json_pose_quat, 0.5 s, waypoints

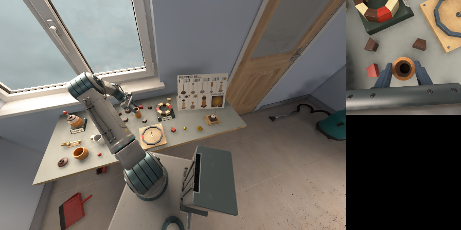R 352 -465 92, -50 -7 -87, -13 99 0, 45. Base. Head -78 52. Camera -61 76 791, 12 -61 -78, -98 -20 0
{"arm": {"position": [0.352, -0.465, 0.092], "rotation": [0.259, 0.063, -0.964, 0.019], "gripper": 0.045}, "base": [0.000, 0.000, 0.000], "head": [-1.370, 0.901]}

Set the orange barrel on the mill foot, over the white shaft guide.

{"arm": {"position": [0.334, -0.468, 0.140], "rotation": [0.255, 0.068, -0.964, 0.019], "gripper": 0.035}}
